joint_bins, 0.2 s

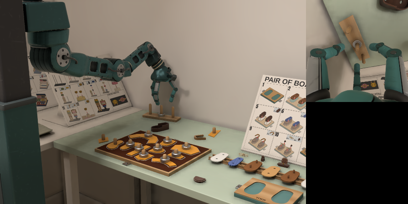R joints -9 67 40 -31 -81 -129, 713 41 851, 0 1 -100, -72 70 0, 72, tips 0 -44 152, 38 22 153, -38 22 152. Torso joints 508. Base. Camera -736 -1102 1349, 74 61 -27, 63 -77 -1

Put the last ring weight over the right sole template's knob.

128 128 127 128 129 128 124 128 128 128 128 128 128 128 128 128 128 128 128 128
